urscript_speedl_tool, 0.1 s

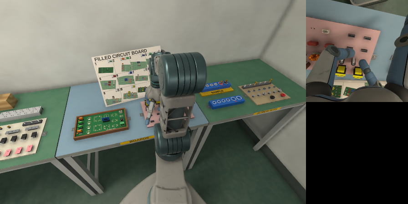R 14 590 541, -2 100 1, -94 -2 35, 21, tips 0 -20 157, 124 0 139, 0 20 158, -124 0 138. Base. Head -37 45. Camera 1436, 0 71 70, 100 0 0

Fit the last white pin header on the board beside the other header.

speedl(in_tool([-0.018, -0.157, 0.008, -0.01, -0.03, -0.67]), a=5)
rq_move(222)
set_thumb([0.000, 0.000, 0.000])
set_index([0.000, 0.000, 0.000])
set_middle([0.000, 0.000, 0.000])
set_ring([0.000, 0.000, 0.000])
set_base([0.000, 0.000, 0.00])
set_head([0.00, 0.00])
